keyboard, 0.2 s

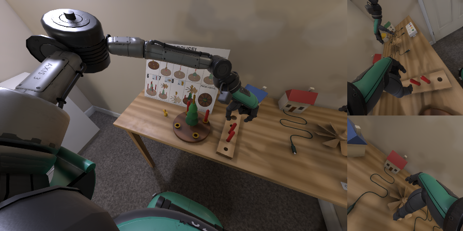R 588 343 238, 0 100 0, 38 0 92, 96, tips 15 -12 123, 21 106 124, 4 107 125, -13 107 122, -28 104 102. L 222 353 272, 5 100 -1, -97 5 22, 27, tips 15 -17 124, 15 -77 125, 6 -43 74, -10 -40 66, -21 -39 59. Base. Head 23 42. Camera 476, -4 76 65, 100 6 0

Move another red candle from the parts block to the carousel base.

L> d1 f1
